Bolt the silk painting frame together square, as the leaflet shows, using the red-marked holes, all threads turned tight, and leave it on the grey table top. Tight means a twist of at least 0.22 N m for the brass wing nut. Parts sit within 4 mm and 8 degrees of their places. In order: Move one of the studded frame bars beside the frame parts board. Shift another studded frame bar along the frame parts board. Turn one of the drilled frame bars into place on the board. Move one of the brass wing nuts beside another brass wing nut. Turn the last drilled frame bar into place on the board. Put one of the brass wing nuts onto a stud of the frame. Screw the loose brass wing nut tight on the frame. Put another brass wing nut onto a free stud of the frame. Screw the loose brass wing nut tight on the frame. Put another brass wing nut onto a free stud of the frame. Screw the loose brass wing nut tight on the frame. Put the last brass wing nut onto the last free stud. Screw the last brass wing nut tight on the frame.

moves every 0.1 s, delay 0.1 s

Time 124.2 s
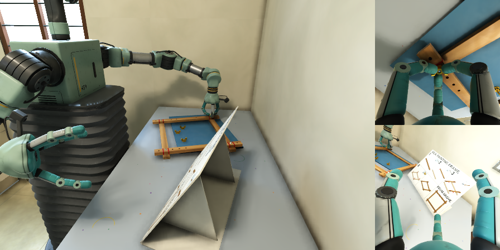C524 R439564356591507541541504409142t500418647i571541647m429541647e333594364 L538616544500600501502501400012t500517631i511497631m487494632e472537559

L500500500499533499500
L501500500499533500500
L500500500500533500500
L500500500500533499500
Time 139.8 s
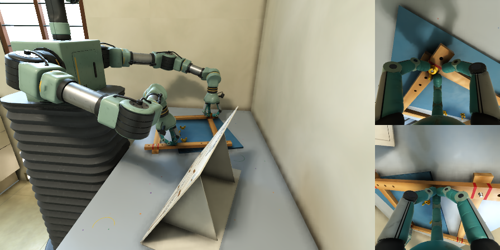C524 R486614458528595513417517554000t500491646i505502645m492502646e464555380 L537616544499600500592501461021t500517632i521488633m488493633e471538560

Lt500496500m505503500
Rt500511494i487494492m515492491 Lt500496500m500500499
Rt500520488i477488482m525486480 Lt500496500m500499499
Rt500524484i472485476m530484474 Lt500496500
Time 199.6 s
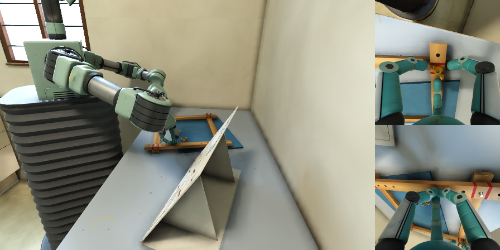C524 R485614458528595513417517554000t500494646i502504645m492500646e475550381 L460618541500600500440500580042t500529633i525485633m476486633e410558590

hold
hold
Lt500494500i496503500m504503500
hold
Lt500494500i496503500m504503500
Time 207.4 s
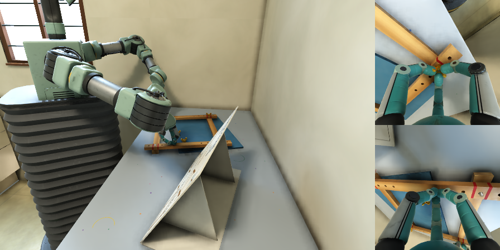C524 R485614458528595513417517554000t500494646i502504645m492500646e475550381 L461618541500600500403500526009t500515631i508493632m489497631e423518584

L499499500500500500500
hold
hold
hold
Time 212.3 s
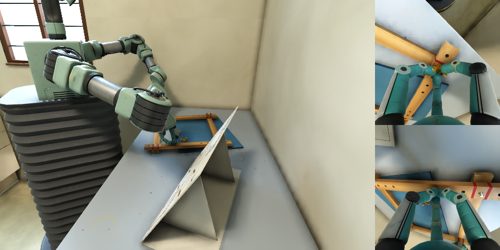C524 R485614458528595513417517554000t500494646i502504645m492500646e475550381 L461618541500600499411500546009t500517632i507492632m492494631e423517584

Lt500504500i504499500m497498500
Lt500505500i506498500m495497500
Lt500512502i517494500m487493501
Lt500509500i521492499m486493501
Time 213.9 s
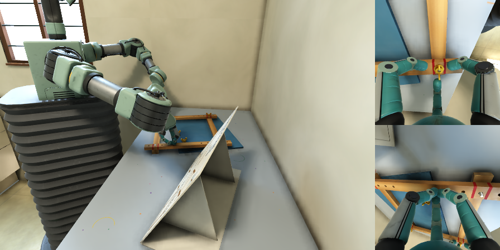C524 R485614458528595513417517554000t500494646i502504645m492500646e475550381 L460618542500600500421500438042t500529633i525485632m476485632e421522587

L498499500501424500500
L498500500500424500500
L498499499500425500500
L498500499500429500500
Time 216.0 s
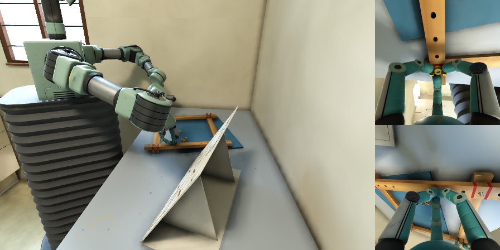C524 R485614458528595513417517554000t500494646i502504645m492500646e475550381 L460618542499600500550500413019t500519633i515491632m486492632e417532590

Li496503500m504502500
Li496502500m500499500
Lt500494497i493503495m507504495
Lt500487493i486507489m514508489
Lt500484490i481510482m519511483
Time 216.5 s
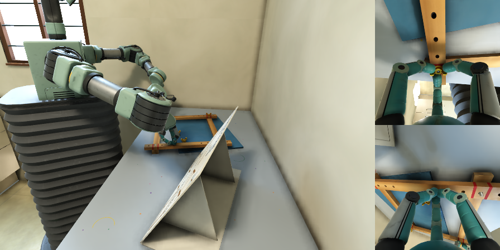C524 R485614458528595513417517554000t500494646i502504645m492500646e475550381 L460618542500600500550500413015t500519632i512494633m488493632e417532590

L499499499500505500500m518510484
L499499499500516500500i482510483
R499501500 L499500499500526500500i482509484
L499501499500532500500
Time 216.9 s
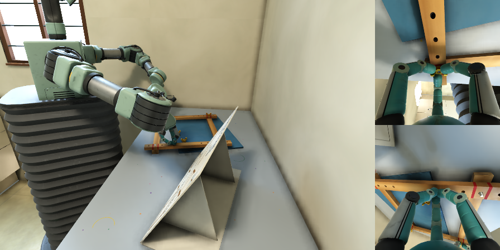C524 R485614458528595513417517554000t500494646i502504645m492500646e475550381 L460618542499600500545501411012t500515631i511494632m488494631e417531590

L499501499500531500500
L498501499500525500500i485511485m521507485
R499502500 L498501499500518499500
L499499500500497500500i490509489m523506484
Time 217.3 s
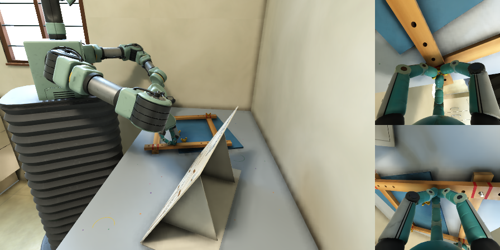C524 R485614458528595513417517554000t500494646i502504645m492500646e475550381 L460618542499600501515501401010t500515631i505494629m485496631e419529589

hold
Li490508490m524505484
Lm525506483
hold
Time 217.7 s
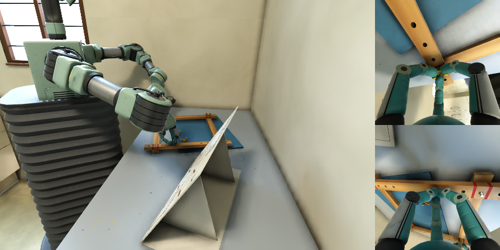C524 R485614458528595513417517554000t500494646i502504645m492500646e475550381 L460618542498600501518501402010t500515631i506494629m485496632e419529589

L499499500500502499500
L499500500500507499500i490508491m524505484
L499500500500512499500
L499500500499516499500
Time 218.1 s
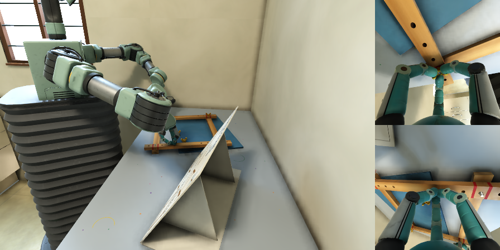C524 R485614458528595513417517554000t500494646i502504645m492500646e475550381 L460618542499600501514501401010t500515631i506494629m485496632e419529589

L499501500499518499500m525504483
L499499500500496500500
hold
hold
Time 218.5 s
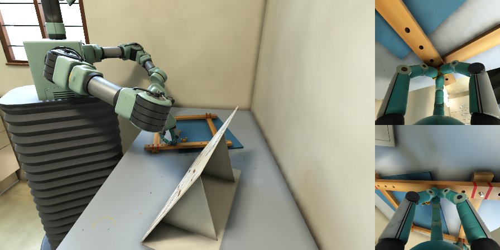C524 R485614458528595513417517554000t500494646i502504645m492500646e475550381 L461618542499600501507501400010t500515631i505494629m484496632e419529589

Lm526504481
hold
L499499500500503499500
L499499500500508499500
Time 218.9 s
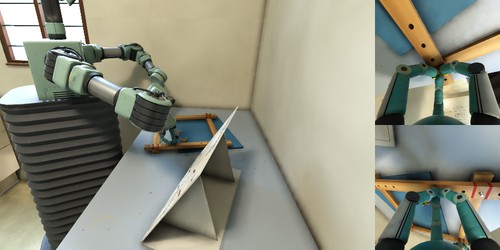C524 R485614458528595513417517554000t500494646i502504645m492500646e475550381 L460618542499600501512501401010t500514631i506494629m485495632e419529589

L499500500500513499500
L499500500499516499500i491508492
L499499500500500500500
Lt499489491i492508493m527503481
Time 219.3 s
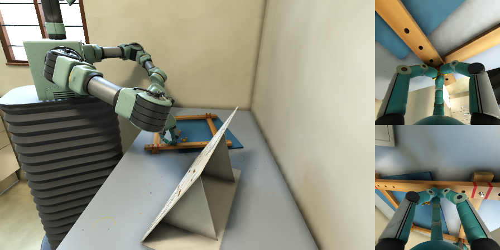C524 R485614458528595513417517554000t500494646i502504645m492500646e475550381 L461618542499600501501501400010t500514631i505493629m484496632e419528589

hold
hold
hold
L499500500499505499500
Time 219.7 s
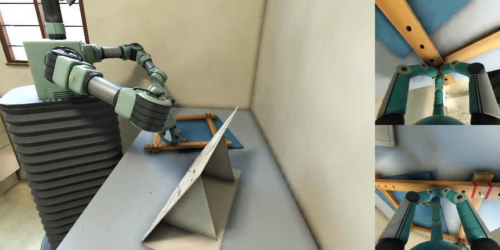C524 R485614458528595513417517554000t500494646i502504645m492500646e475550381 L461618542499600501508501400010t500514632i505494629m485495632e419529588

L499500500499509499500
L499501500499512498500
L499499500500499500500t499489491i493508494m528503481
hold
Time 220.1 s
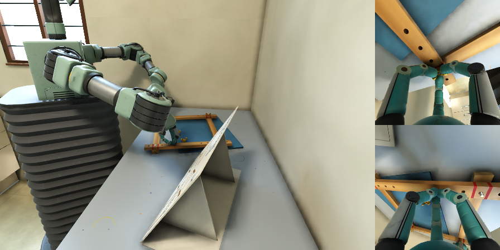C524 R485614458528595513417517554000t500494646i502504645m492500646e475550381 L461618542499600501501501400010t500514632i505493629m484495632e419528589

hold
Lt499489491m528502480
hold
Lt499490491i494508495m527502481
L499499501500496499500t499492492i496507497m525502483
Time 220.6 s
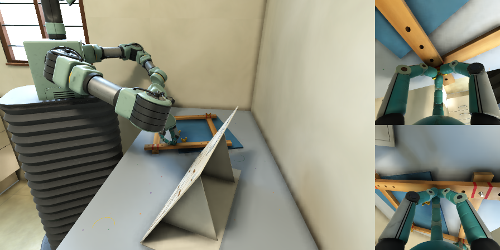C524 R485614458528595513417517554000t500494646i502504645m492500646e475550381 L461618542499600501506501400010t500514632i505493630m485494632e419529588

L499499501499489499500t499492493i497506498m524502484
L499499501499484498500t499493493i498505498m522502485
L499499501499482498500t499493493i498503499m519504486
L499499501499486498500t499493494i498502500m518505488
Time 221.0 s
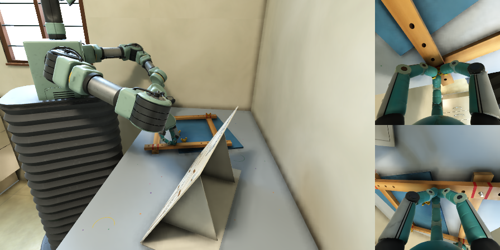C524 R485614458528595513417517554000t500494646i502504645m492500646e475550381 L460618542499600501516501401009t500514632i506494630m488491632e418529589

Lt499494494i497501500m517505488
Lt499494494m516506488
L499499500500499500500
Li496499500m516507488
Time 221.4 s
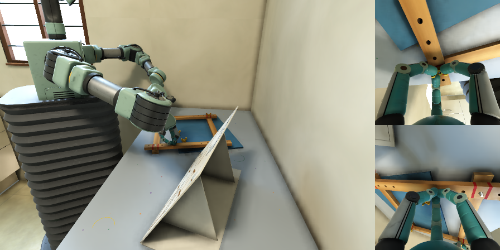C524 R485614458528595513417517554000t500494646i502504645m492500646e475550381 L460618542501600500528500404009t500515631i508495630m489490631e417530590

hold
Rt500520486i477484479m529487477 L499499500500499500500t499494495m515507489
Rt500505494i493493491m514496489 L499499500500495500500t499494495m514507489
R499498500498500503500t500488499i516507500m490510499 L499499500500493500500
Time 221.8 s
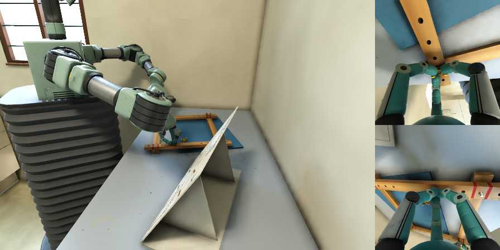C524 R485614458528595513417517554000t500493646i502504645m492500646e475550381 L460618542500600500530500405009t500515631i508495630m490490631e418530590

R500489500494500511500t500476501i528514502m478517501 Li495498499m515508488
R501479501491500519500i525513503m478516502
R501473502490500523500t500482502i521512503 Lt500496497i497497500m511508491
R500475502491500521500i509505500 Lt500497497m510507492
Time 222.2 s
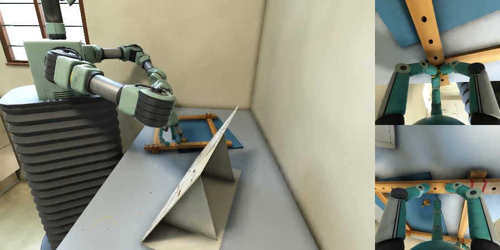C524 R486610458512599505416508553047t500470647i527516646m472516647e478546385 L460618542500600501535501406010t500515631i509495631m490490631e418531590

R499483502494500514500i503502500m497502500 Lm510508492
Rt500498500m499501500 Lm511509491
Ri499499500
R499498500
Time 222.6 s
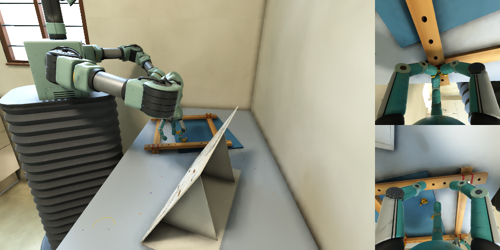C524 R485606458500600500415500553054t500465647i531518646m470517647e480543388 L460618542500600501535500406010t500515631i509496630m490490631e418531590

hold
Lm510509491
hold
hold
R498498501 Li496496500m509510492
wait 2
R499499501
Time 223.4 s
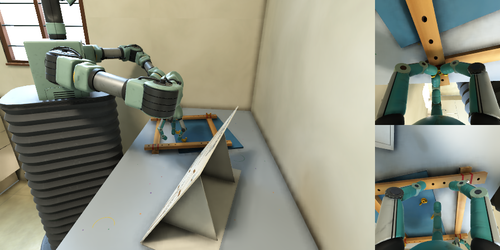C524 R485606458500600500415500553054t500465647i530517646m470517647e480543388 L460618542500600500535500406010t500515631i509496630m490490631e417531590

Lt500495496i495496498m510512490
Lt500494495i493496497m511513489
Lt500493495i492497497
Rt500495502i504502502m496503502 Li492496497m510513490
Rt500483504i516509504m484509504
Rt500468503i530517503m472516503 Lm509514490
Rt500463499i533519499m469518499
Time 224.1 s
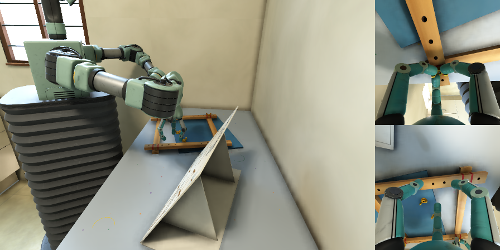C524 R485606458500600500415500553074t500454650i539522650m461523650e480543389 L460618542500600500535500406010t500515631i508496630m490490631e418531590

Rt500471496i527516496m473516496
Rt500483496i515509496
Rt500492498
hold
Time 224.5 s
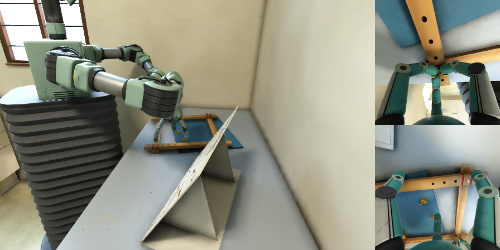C524 R485606458500600500415500553142t500420647i570540647m431540647e480543389 L460618542500600500535500406010t500515631i508496630m490490631e418531590

Lt500493494m509515489
R499498500500499500500t500504500i498499500m502499500
R500499503500488498500t500513500i491495500m509495500
R502499506500474496500i490494500m510494500 Li492495497m508516489
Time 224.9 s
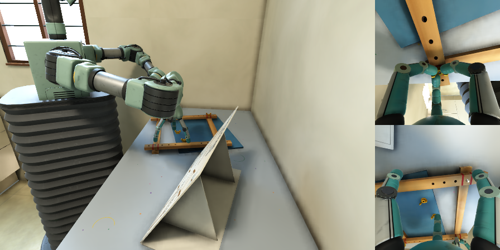C524 R485606458500600500415500552142t500420647i569540647m431540647e480543389 L460618542500600500535500406010t500515631i508496630m490491631e418531590

R504500511501457494500t500510499i491494499m509495499
R505501513501444492500t500506499i491495499m509495499
R507501516500435491500t500506500i490494500m509494500
R507501516498431490500t500505500i489494500m510494500
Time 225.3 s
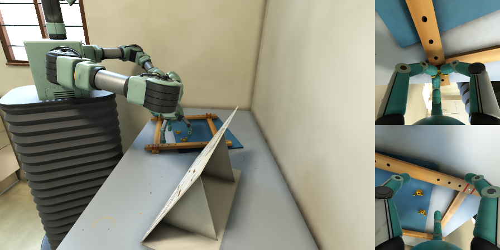C524 R487607462506600502400506506116t500433646i556532646m443533647e482541390 L460618542500600500535500406010t500515631i508496630m490491631e418531590

R507501516496430489500t500506500i489494500m510494500
R507501516495430488500t500507500i489494500m510494500e506484514
R507501516493431487500t500508500i489494500m510494500e507481516
R508501517492431486500t500508500i489494496m510494497
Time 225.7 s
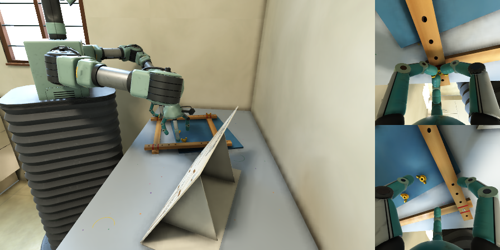C524 R490608467515599507428516432092t500441647i544525646m455526647e483536394 L460618542500600500535500406010t500515631i508496630m490491631e418531590

R507502516490432485500t500509500i490494491m510494493 Lt500492494m508516490
R507501516489433485500t500509500i489493487m510494490
R506500514490441486500t500510499i491494490m511494489
R505500511491451488500t500512493i496498494m504498494
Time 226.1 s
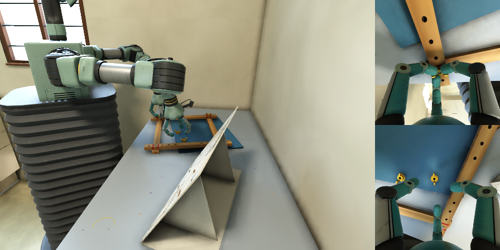C524 R493608473525596511499512401063t500452647i530517636m468518639e485530399 L460618542500600500535500406009t500515631i508496630m489491631e417531590

R502500507494468492500t500512490i497498498m504498496
Rt500512488m503499498
Rt500509493i498499499m501500499
Rt500506500i492496496m507496496
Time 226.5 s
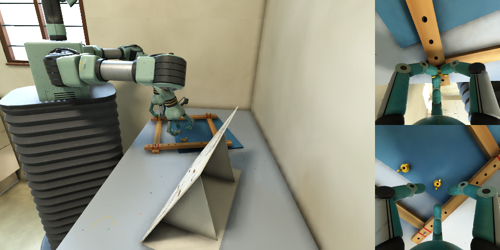C524 R494609475528595515534504406046t500467635i526515633m474515633e486527402 L460618542500600500535500406009t500515631i508496630m489491631e417531590

Rt500497502i499500500m501499500
R499498500500500500500t500500498i501501501
Rt500501496
Rt500504497i495497498m506496497
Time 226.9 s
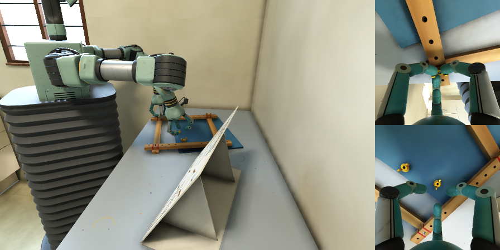C524 R494609476528595515535504406042t500469634i524514632m476514633e486527402 L460618542500600500535500406009t500515631i508496630m489491631e417531590

Rt500498500i501500500m499500500
Rt500501500
hold
hold
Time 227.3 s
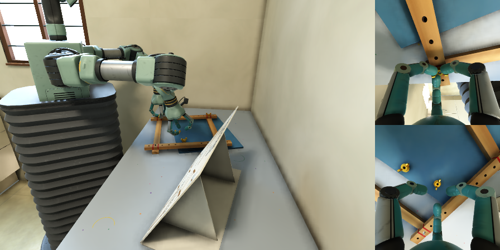C524 R495609476528595515535504406041t500470633i524514632m476514632e486527402 L460618542500600500535500406009t500515631i508496630m489491631e417531590

R504509501494496510500
R509518503488492519500
R511524506486490523500
R509524507489491521500
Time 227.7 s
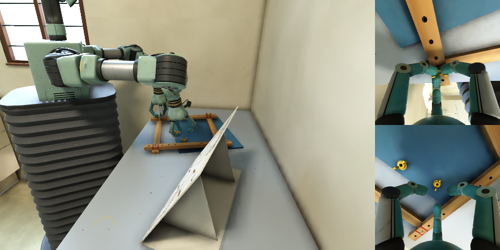C524 R497614476513599506541500409042t500471633i525514632m475514633e487527408 L460618542500600500535500406009t500515631i508496630m489491631e417531590

R505523505493494514500 Lt500492494i491495496m507516491
R502521502
R500518500
R499514499
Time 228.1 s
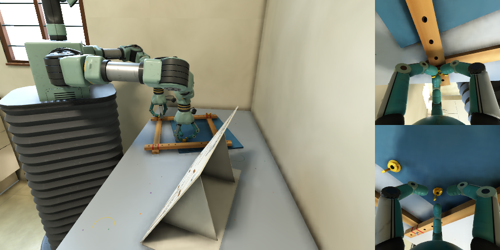C524 R498621477500600500545500411042t500471633i525514632m475514633e488531414 L460618542500600500535500406009t500515631i508496630m489491631e417531590

R499509500
hold
hold
Rt500499500
hold
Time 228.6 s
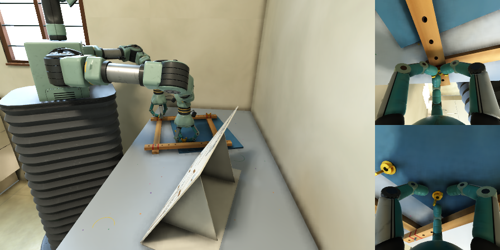C524 R498624477500600500545500411042t500471632i525514632m475514632e488533414 L460618542500600500535500406009t500515631i508496630m489491631e417531590

Ri500501501m500500501
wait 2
Rt500505501i496498501m504498501
Rt500505500
Rt500505500m504498500
Rt500503500i496497500m504498500
Rt500503500i496497500m504498500
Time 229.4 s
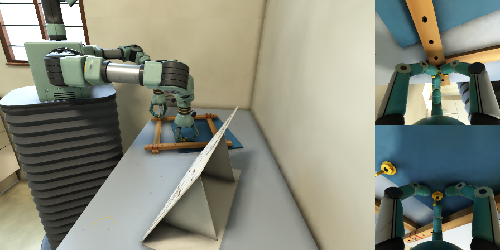C524 R498623477500600500545500411034t500476632i521513632m478513632e488533415 L460618542500600500535500406009t500515631i508496630m489491631e417531590

Ri496497500m504498500
Rt500503500i496498500m504498500
Rt500503500i496498500m504498500
Rt500503500i496498500m504498500
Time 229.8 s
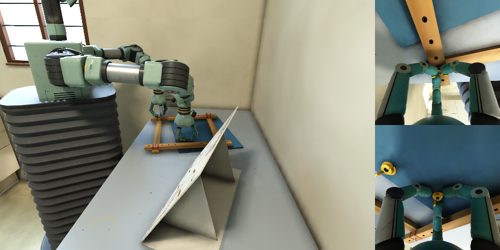C524 R498624477500600500545500411025t500479632i517510632m482510632e488533415 L460618542500600500535500406009t500515631i508496630m489491631e417531590

Rt500503501i496498501m504498501
Rt500504501i496498501m503498501
Ri496498501m503498501
Ri496497500m504497500
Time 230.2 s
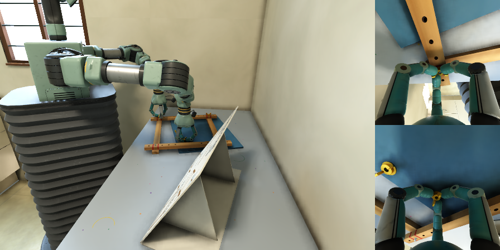C524 R498623477500600500545500411015t500483633i512507633m487508633e488533415 L460618542500600500535500406009t500515631i508496630m489491631e417531590

Rt500500499i499499499m501499499
Rt500503497i496497496m504497496
Rt500506496i493496494m508495494
Rt500508496i491495494m509495494
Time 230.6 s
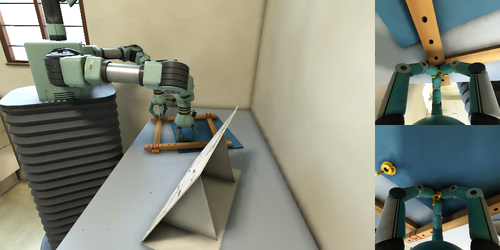C524 R498624477500600500545500411015t500483632i512507632m487508632e488533415 L460618542500600500535500406009t500515631i508496630m489491631e417531590

Rt500507496i491495494
R498493499
R498479499m509494494
R497466498500498500500
R494459497500494500500
